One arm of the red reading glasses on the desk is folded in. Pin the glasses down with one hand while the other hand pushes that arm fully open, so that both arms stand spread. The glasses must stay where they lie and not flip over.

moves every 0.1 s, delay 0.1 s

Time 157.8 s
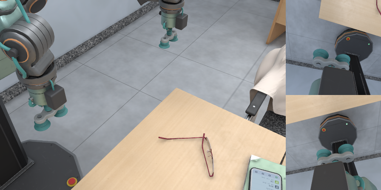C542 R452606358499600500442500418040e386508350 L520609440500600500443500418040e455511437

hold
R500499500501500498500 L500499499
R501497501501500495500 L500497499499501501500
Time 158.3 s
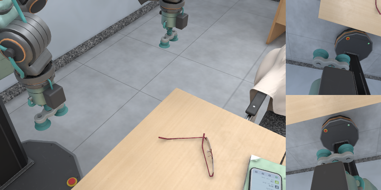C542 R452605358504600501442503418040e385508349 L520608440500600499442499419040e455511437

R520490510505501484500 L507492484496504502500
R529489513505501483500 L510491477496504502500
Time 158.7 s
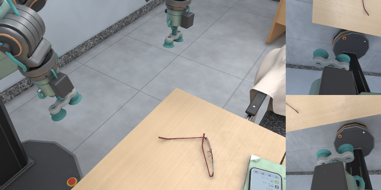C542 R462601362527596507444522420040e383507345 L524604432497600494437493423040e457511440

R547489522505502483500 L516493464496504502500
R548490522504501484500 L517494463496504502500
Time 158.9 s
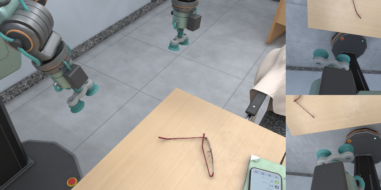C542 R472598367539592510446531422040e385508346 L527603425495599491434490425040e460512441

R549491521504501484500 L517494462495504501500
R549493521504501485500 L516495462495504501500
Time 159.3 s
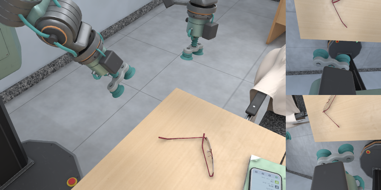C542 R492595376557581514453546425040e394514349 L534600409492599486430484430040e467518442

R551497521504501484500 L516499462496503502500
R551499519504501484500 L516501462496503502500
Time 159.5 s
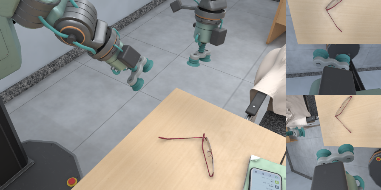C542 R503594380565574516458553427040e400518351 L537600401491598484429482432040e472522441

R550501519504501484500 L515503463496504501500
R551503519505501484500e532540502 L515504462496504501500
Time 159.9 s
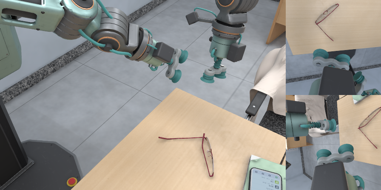C542 R524594389580557519470566431040e412531355 L543601385487597480426477437040e481535439

R542514509504502482500e527557493 L511513470495505501500
R533516506504502483500e521551497 L507513478495504501500
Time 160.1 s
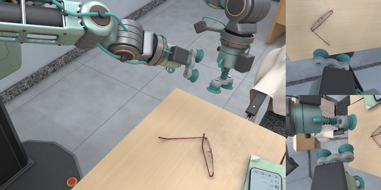C542 R534596391587545520478572434040e419543353 L546603378485596477424474441040e486545436

R523516502504501485500e515544496 L503512485496503501500
R515515500503501488500e510535497 L501511491497502501500
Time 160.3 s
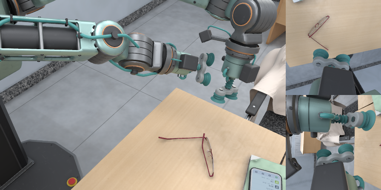C542 R541600392592535519485576436040e423553352 L548606374483595474422471444040e489552434

R509513499502501491500e507526498 L500510495498502501500
R506509499501501494500 L500507497
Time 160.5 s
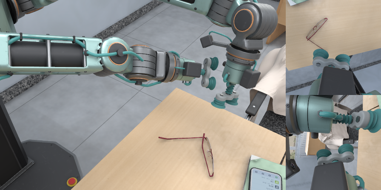C542 R543603392594527519490578438040e425561352 L548609372482595473422470446040e490557433

R502505499 L500504499499501500500
hold
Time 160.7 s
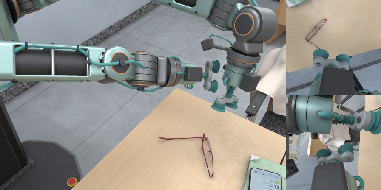C542 R545604392595524519492578438040e426565352 L548610372481594473421469447040e490559433

R500500500500500499500
R500500500
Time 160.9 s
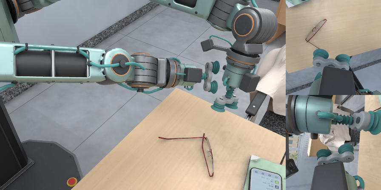C542 R544605392595524519493578438040e426565351 L548610372481594472421469447040e490559433

hold
R500501500 L500501500
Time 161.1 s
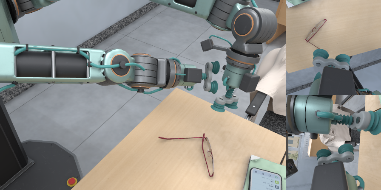C542 R544605392595523519493578438040e427566352 L548610372481594472421469447040e490559433

R500505500e500506499 L499505500e500506500
R500511500e500513499 L499512500e500513500
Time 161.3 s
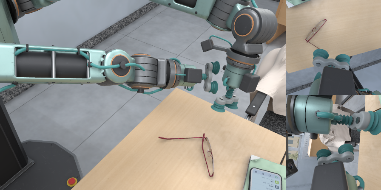C542 R544605392595523519493578438040e427566351 L548611372481594472421469447040e490559433

R500518499e500518499 L500518500e500518500
R500523500e500521500 L501523500e500520500
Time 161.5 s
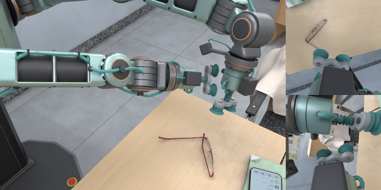C542 R544608392595523519493578438040e427568351 L548614372481594472421469447040e490561433

R500524500e500522500 L500524500e500521500
R499522500e500521500 L499522500e500521500
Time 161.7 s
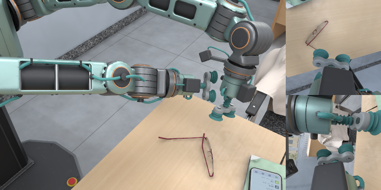C542 R544613392595523519493578438040e427573351 L548619372481594472421469447040e490565433

R499521500e500521500 L499520500e500521500
R500522500e500522500 L500522499e500522500
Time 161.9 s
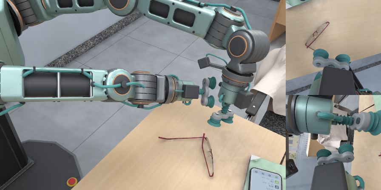C542 R544618392595523519493578438040e427577351 L548624372481594472421469447040e490570433

R500521500e500521500 L500521500e500521500
R500521500e500521500 L500521500e500520500
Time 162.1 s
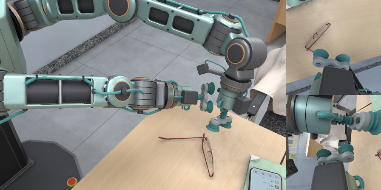C542 R544623392595523519493578438040e427582351 L548628372481594472421469447040e490575433

R500519500e500520500 L500519500e500520500
R500518500e500519500 L499518500e500520500
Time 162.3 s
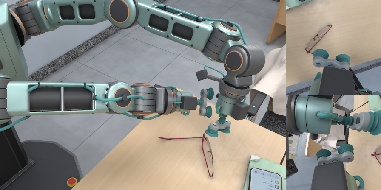C542 R544627392595523519493578438040e427586351 L548633372481594472421469447040e490579433

R500518500e500518500 L500518500e500519500
R499518500e500518500 L500518500e500518500
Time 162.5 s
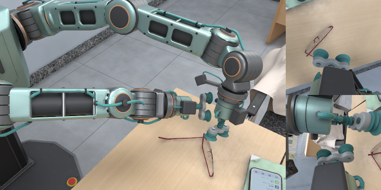C542 R545631392595523519493578438040e427590351 L548637372481594472421469447040e490583433

R499519500e500519500 L500519500e500519500
R500519500e500520500 L500519500e500520500
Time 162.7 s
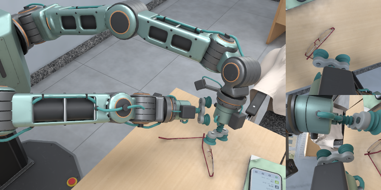C542 R544635392595523519493578438040e427594351 L548641372481594472421469447040e490587433

R500519500e500519500 L500518500e500519500
R500519500e500519500 L499519500e500519500
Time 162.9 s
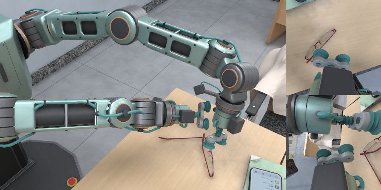C542 R544639392595523519493578438040e427598351 L548645372481594472421469447040e490591433

R500518500e500519500 L499518500e500518500
R500518500e500519500 L500518500e500518500
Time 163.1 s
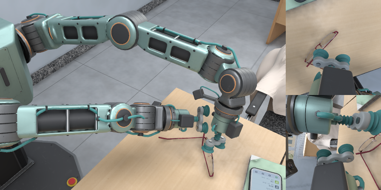C542 R544643392595523519493578438040e427602351 L548649372481594472421469447040e490595433

R499517500e500518500 L500517500e500518500
R499514500e499515500 L500514500e499518500
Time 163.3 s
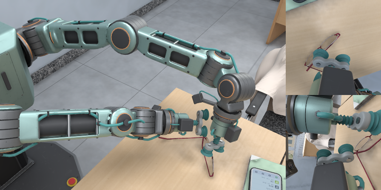C542 R544647392595523519493578438040e427606351 L548652372481594472421469447040e490599433

R500507500e499510500 L500507500e499512500
Re500504500 Le500505500
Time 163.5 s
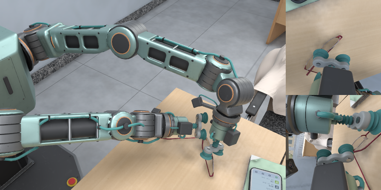C542 R544650392595523519493579438040e427610351 L548655372481594472421469447040e490603433

hold
hold
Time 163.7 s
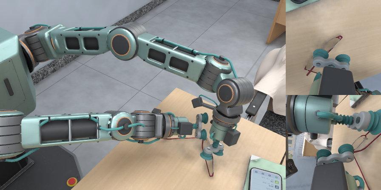C542 R544649392595523519493578438040e426611351 L548655372481594472421469447040e490604433

hold
hold
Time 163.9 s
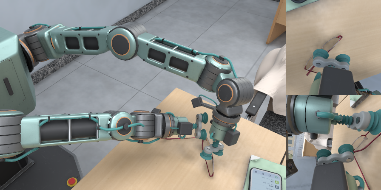C542 R544649392595523519493578438040e427610351 L548655372481594472421469447040e490604433

R502504499 L499506497
R505508498 L499511495
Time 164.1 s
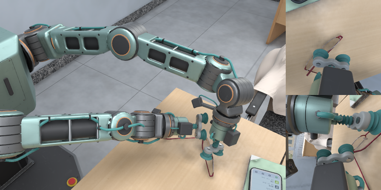C542 R545649392595523519493578438040e427611351 L548655372481594472421469447040e490604433

R506510498 L500513496
R505509499 L500510498
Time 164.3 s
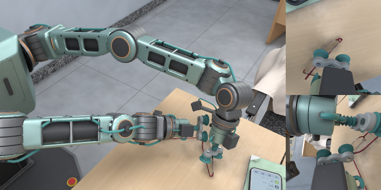C542 R546651391595523519493578438040e427612352 L548658371481594472421469447040e490605432

R503506500e501512499 L499506499
R503505499e501513498 L499504500
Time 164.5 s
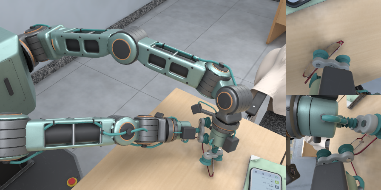C542 R547653391595523519493578438040e427614353 L548660370481594472421469447040e490606432

R503504498 L499504499
R502504499
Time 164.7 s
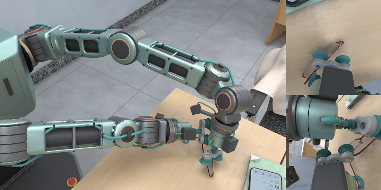C542 R548654391595523519493579438040e428617352 L547660370481594472421469447040e490607431

L499502500
hold
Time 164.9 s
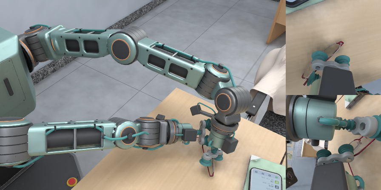C542 R548655391595523519493578438040e428618353 L547661370482594472421469447040e490607431

L500502500
hold
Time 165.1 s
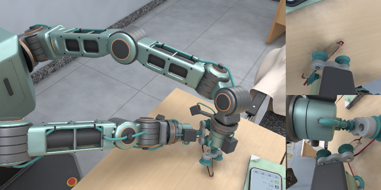C542 R548655391595523519493578438040e428618353 L547661370482594472421469447040e490606431

hold
hold
R501503500
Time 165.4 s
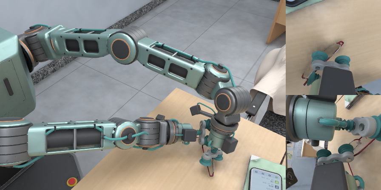C542 R548655391595523519493578438040e428618353 L547661370482594472421469447040e490606431

R502505499
R502506499
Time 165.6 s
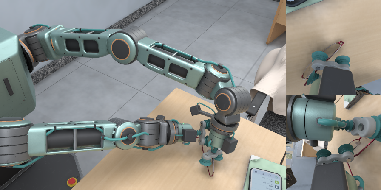C542 R548655391595523519493578438040e428619353 L547661370482594472421469447040e490606431

R500505499
R497503500
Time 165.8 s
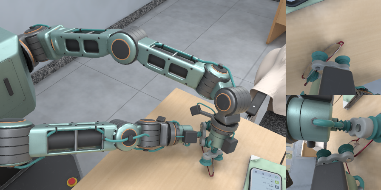C542 R548656390595523519493578438040e428620353 L547661370482594472421469447040e490606431

R495501499501499501500
R493500499502498505500
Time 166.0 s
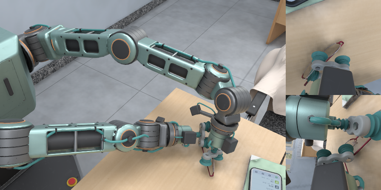C542 R547657390595523519493579438040e428620353 L547661370482594472421469447040e490606431

R491501498503497509500
R490500498503495513500
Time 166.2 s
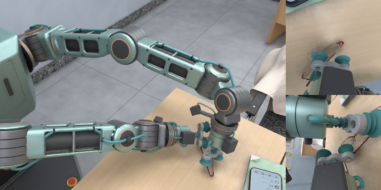C542 R546657390594527521491579440040e428618351 L547661370482594472421469447040e490606431

R488501498503493516500
R485501499503493517500
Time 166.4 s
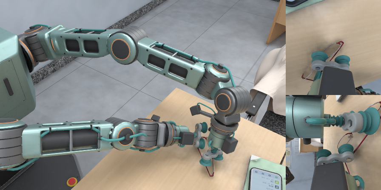C542 R544657390590536526485579441040e427615349 L547661370482594472421469447040e490606431

R483501501502493517500
R482499502501492517500
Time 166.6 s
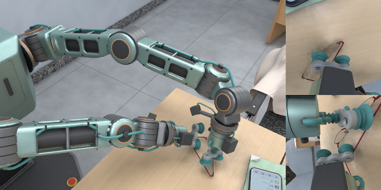C542 R540657390584546531479578442040e426612347 L547661370482594472421469447040e490606431

R481497500499491516500
R480498497498490515500
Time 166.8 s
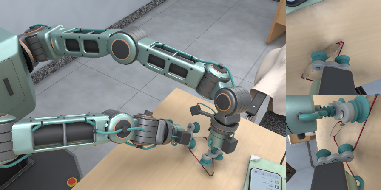C542 R536657390576555536473576441040e425609346 L547661370482594472421469447040e490607431

R479500493496489515500
R480502488494488514500
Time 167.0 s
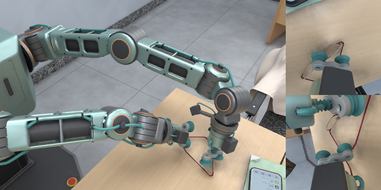C542 R532657389567563540470572437040e424606345 L547661370482594472421469447040e490607431

R482503485493487512500
R484505482493486510500
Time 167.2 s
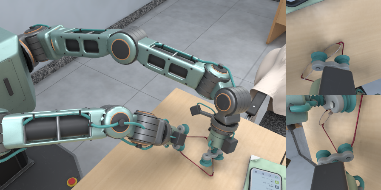C542 R528657386557571542469566431040e423603345 L547661370482594472421469447040e490607431

R485505481492485509500
R486505479491485507500
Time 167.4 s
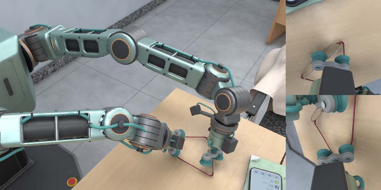C542 R524658382547576544472560425040e423602345 L547661370482594472421469447040e490607431

R488504480491485506500
R490504481491485505500
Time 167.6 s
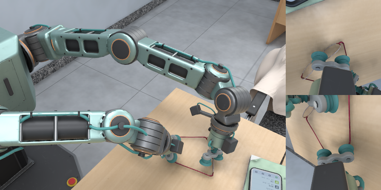C542 R521659378539581543478554419040e423601346 L547661370482594472421469447040e490606431

R492504484492486503500
R495503488494490502500
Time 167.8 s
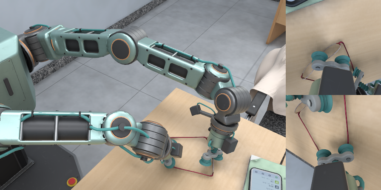C542 R519660374532585542486548413040e423601347 L547661370482594472421469447040e490606431

R497502492496493501500
R499501496497496501500
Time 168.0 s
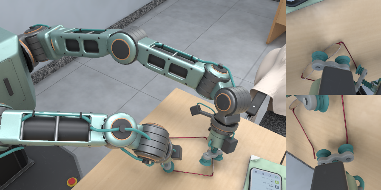C542 R518660372528587541491545411040e423602348 L547661370482594472421469447040e490606431

hold
R500501500
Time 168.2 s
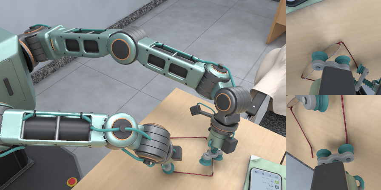C542 R518660371527588540493543410040e424602349 L547661370482594472421469447040e490606431

hold
R500500500
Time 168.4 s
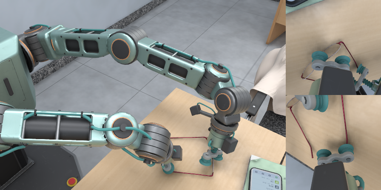C542 R518661371526588540493543410040e424602349 L547661370482594472421469447040e490606431

R500496500
R500492501
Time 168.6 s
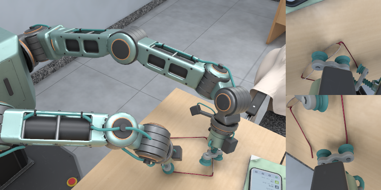C542 R518660371526588540493543410040e424602349 L547661370482594472421469447040e490606431

R500490503
R500490506
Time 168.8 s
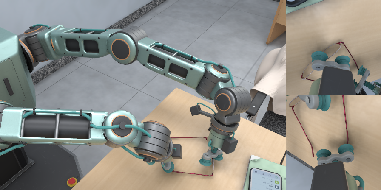C542 R518658372526588540493543410040e424602349 L547661370482594472421469447040e490606431

R501494510
R502499513
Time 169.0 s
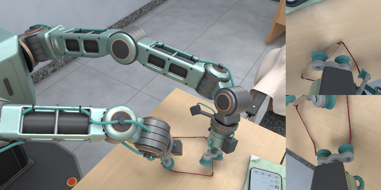C542 R518656373527588540493543410040e423600350 L547661370482594472421469447040e490606431

R502505513
R501509511
